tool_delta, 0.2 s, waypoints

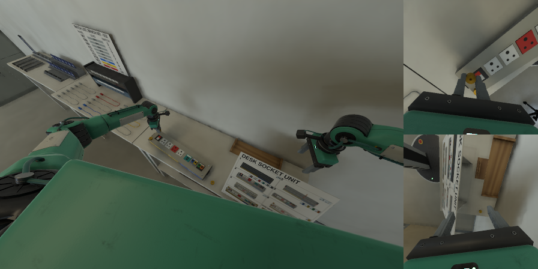R 418 513 225, 0 100 0, 20 0 98, 79. L -301 759 566, 1 100 0, 8 0 -100, 23. Base. Head 14 55. Camera 855, 0 82 57, 100 0 0

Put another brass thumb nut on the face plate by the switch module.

R500500500500500500500 L478482506500500480477 B500500500
